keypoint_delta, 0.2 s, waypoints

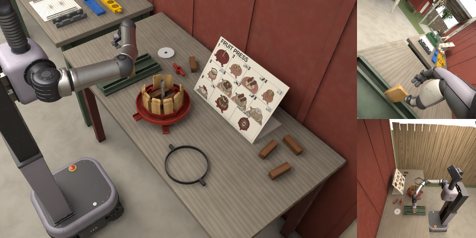R -291 1101 1387, 0 100 0, -58 1 81, 30, tips 12 18 105, 20 61 106, 5 61 105, -8 34 56. Base. Camera 1245, 0 77 64, 100 0 0

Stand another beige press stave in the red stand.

R500500499497500505502500497t500500500i500500500m500500500r500500500 B500500500
